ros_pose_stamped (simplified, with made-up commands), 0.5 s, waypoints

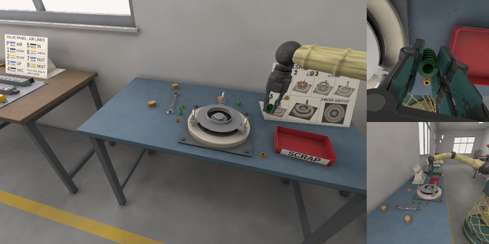R 670 -581 162, -1 0 -100, -73 -68 1, 21. Base. Camera 133 -25 609, 75 -22 -62, -28 -96 0
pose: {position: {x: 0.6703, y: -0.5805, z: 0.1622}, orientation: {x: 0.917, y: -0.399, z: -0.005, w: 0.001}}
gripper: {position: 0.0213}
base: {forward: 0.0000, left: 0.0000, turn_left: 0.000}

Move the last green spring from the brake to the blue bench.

pose: {position: {x: 0.6696, y: -0.5880, z: 0.0517}, orientation: {x: 0.918, y: -0.397, z: -0.003, w: 0.004}}
gripper: {position: 0.0003}
